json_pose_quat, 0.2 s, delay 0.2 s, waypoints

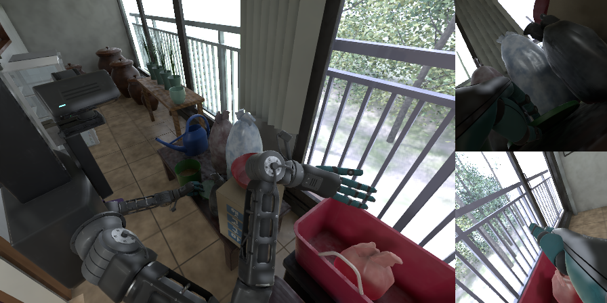R 553 -538 598, 87 0 -50, 0 -100 0, 28, tips 55 104 75, 27 143 97, 4 150 106, -18 145 97. L 551 108 45, 78 -30 -55, -50 24 -83, 7, tips 16 -32 125, 25 -54 126, 4 -54 125, -12 -53 121. Base. Camera 72 -625 1002, 55 57 -61, 69 -72 -4
{"right": {"position": [0.553, -0.538, 0.598], "rotation": [0.001, 0.866, 0.000, 0.501], "gripper": 0.028, "thumb": [0.055, 0.104, 0.075], "index": [0.027, 0.143, 0.097], "middle": [0.004, 0.150, 0.106], "ring": [-0.018, 0.145, 0.097]}, "left": {"position": [0.551, 0.108, 0.045], "rotation": [0.276, -0.483, 0.736, -0.386], "gripper": 0.007, "thumb": [0.016, -0.032, 0.125], "index": [0.025, -0.054, 0.126], "middle": [0.004, -0.054, 0.125], "ring": [-0.012, -0.053, 0.121]}, "base": [0.000, 0.000, 0.000]}

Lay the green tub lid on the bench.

{"right": {"position": [0.553, -0.538, 0.599], "index": [0.026, 0.144, 0.097], "middle": [0.004, 0.153, 0.102], "ring": [-0.018, 0.145, 0.098]}, "left": {"position": [0.553, 0.107, 0.041], "rotation": [0.272, -0.483, 0.740, -0.380], "gripper": 0.014, "thumb": [0.015, -0.027, 0.125], "index": [0.026, -0.062, 0.126], "middle": [0.004, -0.061, 0.125], "ring": [-0.013, -0.061, 0.121]}}
